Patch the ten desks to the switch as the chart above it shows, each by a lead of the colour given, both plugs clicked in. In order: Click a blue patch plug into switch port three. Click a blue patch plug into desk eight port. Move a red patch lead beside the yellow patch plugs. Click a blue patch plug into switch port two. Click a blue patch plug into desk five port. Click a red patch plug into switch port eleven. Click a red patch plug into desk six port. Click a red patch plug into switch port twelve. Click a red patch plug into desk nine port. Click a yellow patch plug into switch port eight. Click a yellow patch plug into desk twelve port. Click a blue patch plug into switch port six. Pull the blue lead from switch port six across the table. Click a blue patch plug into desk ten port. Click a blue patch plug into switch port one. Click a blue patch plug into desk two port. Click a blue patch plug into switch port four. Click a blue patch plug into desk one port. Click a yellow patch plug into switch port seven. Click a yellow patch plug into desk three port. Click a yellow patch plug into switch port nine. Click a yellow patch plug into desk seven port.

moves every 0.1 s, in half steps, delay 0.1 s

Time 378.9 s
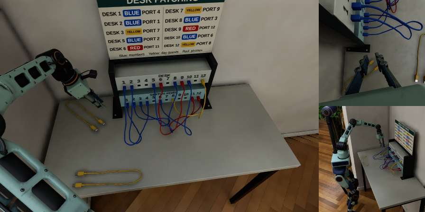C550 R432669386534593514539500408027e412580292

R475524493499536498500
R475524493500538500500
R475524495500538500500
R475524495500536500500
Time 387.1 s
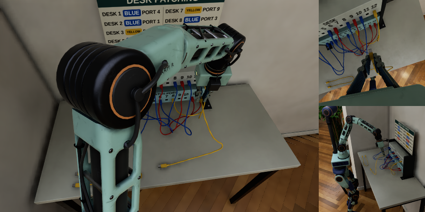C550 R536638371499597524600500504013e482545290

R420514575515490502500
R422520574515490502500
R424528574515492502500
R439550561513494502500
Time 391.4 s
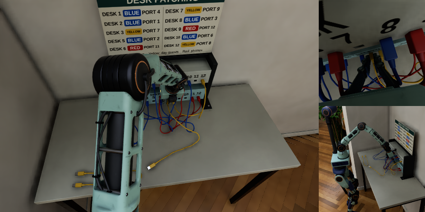C550 R510687407494592538599501513013e480569320

R498502507
R499502502
R498502499
R498502499
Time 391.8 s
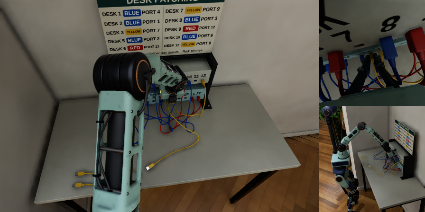C550 R510687407495592540599500513013e481568319

hold
hold
R499502496
R498502494
hold
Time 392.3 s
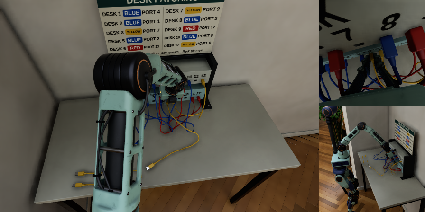C550 R510687407495591540599500513013e481567318

hold
R498500501
R498500507
R496500514
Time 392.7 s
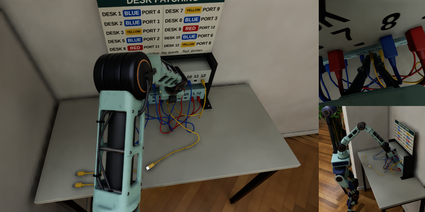C550 R510687407495592540599500513013e481567318

R496502520
R496502520
R496502520
hold
hold
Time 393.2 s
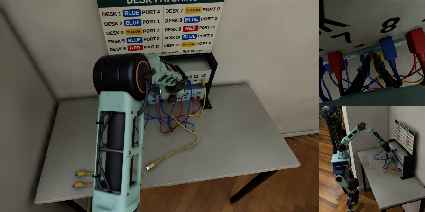C550 R510687407494592539599500513013e480569319

R497502511
R497502503502500499511
R498502501
hold
hold
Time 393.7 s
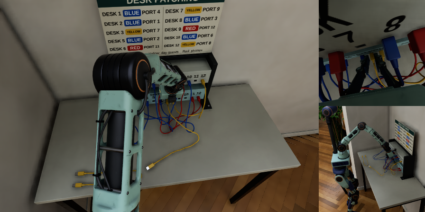C550 R509687407495592539599500513024e480568319

R502496499
R501478496
R502456485
R503434463
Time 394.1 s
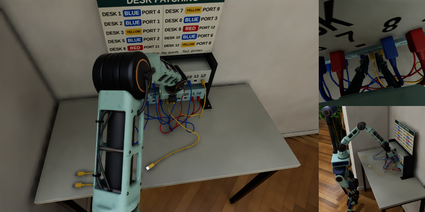C550 R510685406495592539599500513024e480567318

R506420446e486442441
R506406452500498500500e483444438
R503400468500494500500e486454441
R496410474498484501500
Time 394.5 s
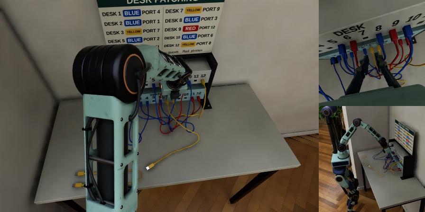C550 R511665396494591540599500514024e477553303

R491424469496474499503
R488456466496466499503
R484484463498462501500
R483504464498460501500
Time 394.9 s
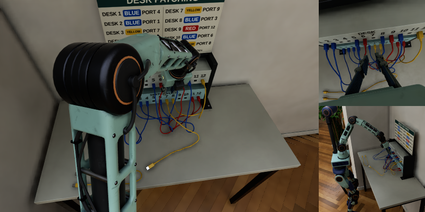C550 R509652391488592537595500531027e478548296

R481512464498462499500
R479518465498462499500
R481518466498462499500
R484518467498462499500
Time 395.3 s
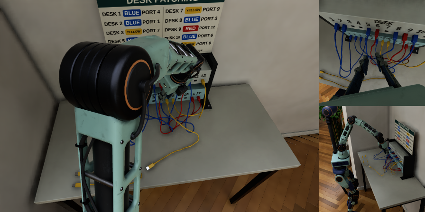C550 R505654382478592531582500558027e482547293

R484520467498462499500
R485520465498462499500
R483520465498462499500
R484520463498462499500
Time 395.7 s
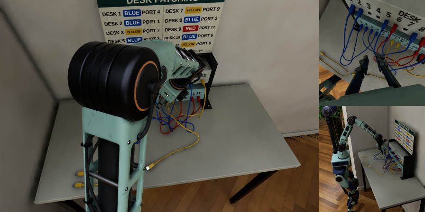C550 R501658374471593522559500581027e485547293

R484520461498462499500
R488518462499464498500
R488518460499462498500
R487520458499462498500
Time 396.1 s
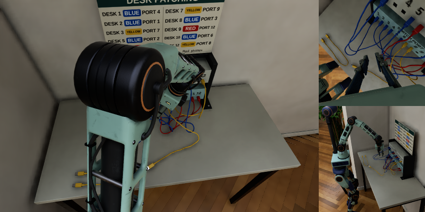C550 R498663365467594512533500594027e486547293

R489522457499462498500e497502503
R490522455499462498500
R492522454498462499500
R494524454499462498500
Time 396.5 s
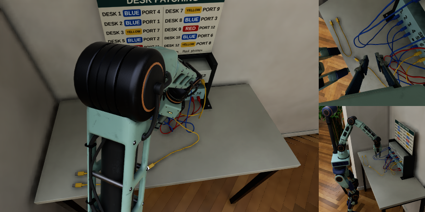C550 R495667357466594503508499600027e486547293

R494528452499462498500
R495530451499464498500
R496538453499462498500
R496550453499462498500
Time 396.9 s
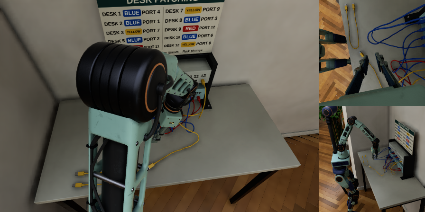C550 R494674345468595492475500597027e487548294

R496558453499464498500
R495558458501466498500
R497554463501468498500
R498548473499476498500
